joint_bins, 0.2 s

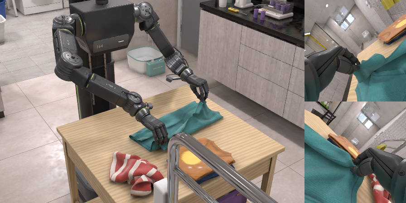R joints 81 25 -113 74 6 -35 102, 696 -83 863, 43 9 -90, 88 19 44, 0, tips 14 35 103, 18 48 106, 3 48 105, -10 42 102, -23 44 92. L joints 24 24 -30 110 -12 -71 48, 602 191 923, 46 10 -88, -86 -20 -47, 0, tips 13 -36 104, 20 -46 106, 4 -44 105, -10 -38 102, -23 -40 91. Torso joints 718. Base. Camera 1734 -805 1776, -73 47 -50, 55 84 -1

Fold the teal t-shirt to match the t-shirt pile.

125 131 131 129 117 131 132 0 128 128 128 128 128 128 128 128 128 128 128 128 128 128 128 123 128 127 131 120 131 132 1 128 128 128 128 128 128 128 128 128 128 128 128 128 128 128 128 128 128 128
